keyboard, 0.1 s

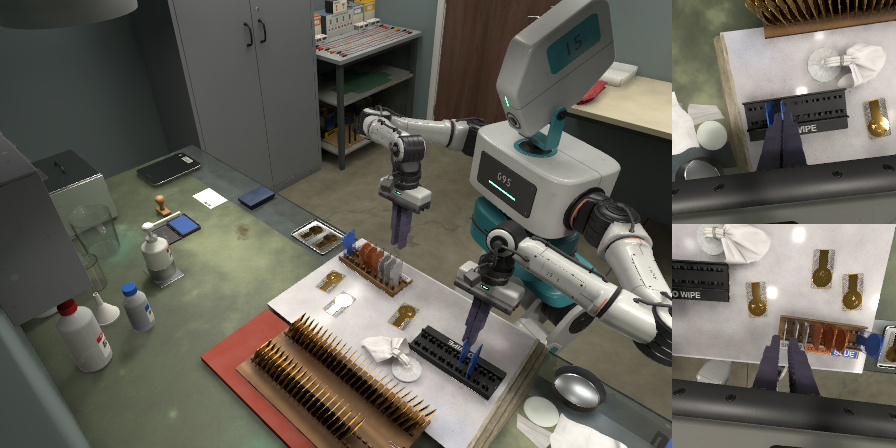R 143 765 931, -5 99 -10, -67 4 74, 13. L 275 824 661, -16 98 -14, -73 -2 68, 1. Base. Camera 942, -2 60 80, 100 3 0

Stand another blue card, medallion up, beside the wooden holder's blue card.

R> a3 r3 w1 k4 e2 l4 L> r22 w3 x1
